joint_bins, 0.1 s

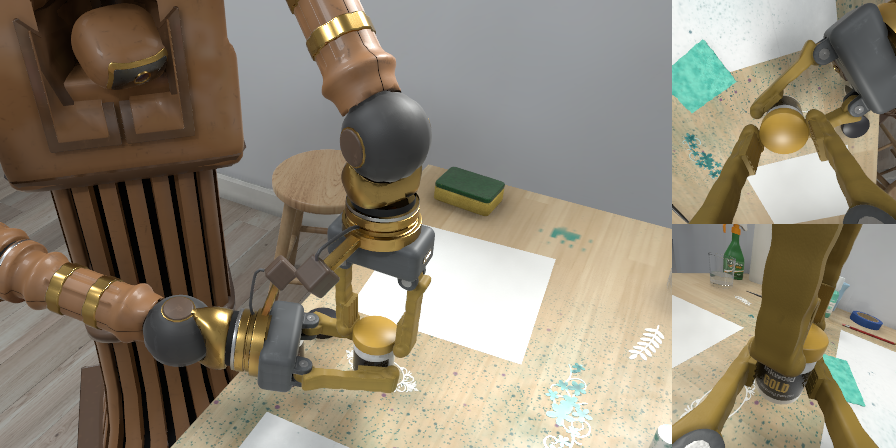R joints 50 -5 109 54 138 15 -95, 543 238 821, 34 93 -11, 94 -34 -1, 34. L joints 125 -14 -16 84 29 -46 118, 540 230 865, 0 0 -100, -69 -72 0, 44. Torso joints 339. Camera 981 66 1314, -79 22 -57, 27 96 0

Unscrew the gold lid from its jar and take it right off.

128 128 128 128 128 128 128 0 127 126 124 128 135 125 158 91 128
